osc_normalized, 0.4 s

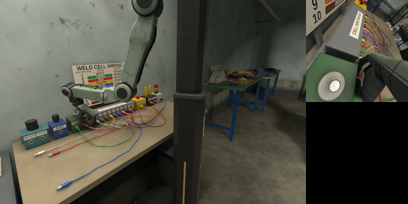R 536 26 31, 21 22 -95, -64 -71 -30, 0, tips 19 43 128, 31 68 131, 8 54 76, -14 51 68. Base. Camera -199 664 458, 36 -88 -30, -93 -37 -3

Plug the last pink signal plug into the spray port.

[0.008, -0.001, 0.014, -0.007, -0.010, -0.003, 0.97, -0.005, -0.039, 0.008, 0.009, 0.037, 0.012, 0.000, 0.000, 0.000, 0.000, 0.000, 0.000, 0.000, 0.000, 0.000]
